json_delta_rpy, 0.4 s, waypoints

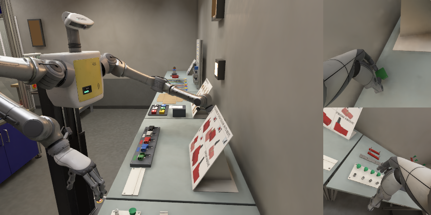R 443 -503 1021, 0 0 -100, 100 0 0, 104, tips 9 -10 133, 25 112 135, 6 113 135, -11 113 131. L 788 365 885, 0 0 -100, -91 42 0, 11, tips 16 -31 122, 19 -70 124, 7 -47 71, -11 -44 63. Base. Camera 878 -979 1475, -31 90 -30, 95 32 -3

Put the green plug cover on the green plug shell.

{"right": {"position": {"x": -0.4, "y": 0.1, "z": 0.3}, "rotation": {"roll": -0.1, "pitch": -0.1, "yaw": 0.0}, "thumb": {"thumb_x": 0.0, "thumb_y": 0.1, "thumb_z": 0.0}, "index": {"index_x": 0.0, "index_y": -0.1, "index_z": 0.0}, "middle": {"middle_x": 0.1, "middle_y": 0.0, "middle_z": 0.0}, "ring": {"ring_x": 0.0, "ring_y": -0.1, "ring_z": 0.0}}, "left": {"position": {"x": -60.5, "y": -39.8, "z": 37.7}, "rotation": {"roll": -0.3, "pitch": 1.7, "yaw": -22.5}, "grip": 0.00, "thumb": {"thumb_x": 0.9, "thumb_y": -10.1, "thumb_z": -3.0}, "index": {"index_x": 1.3, "index_y": 9.6, "index_z": -3.8}, "middle": {"middle_x": 0.0, "middle_y": -0.5, "middle_z": -2.1}, "ring": {"ring_x": 0.0, "ring_y": -1.0, "ring_z": -1.7}}}
